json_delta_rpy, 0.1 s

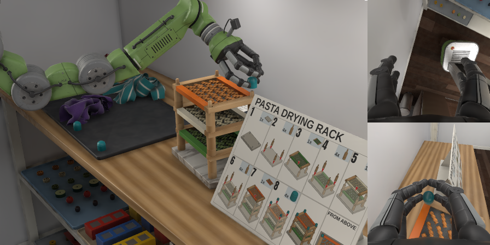R 509 -731 285, -8 -82 -57, -100 10 0, 0, tips 18 -8 146, 18 5 146, -18 18 146, -18 -20 147. L 246 436 68, 0 0 -100, 0 -100 0, 126, tips 18 74 147, 18 -74 147, -18 -74 147, -18 74 147. Base. Camera -744 -1438 803, 73 55 -41, 58 -81 -5

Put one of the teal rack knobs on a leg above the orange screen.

{"right": {"position": {"x": 0.4, "y": -0.5, "z": -2.7}}}
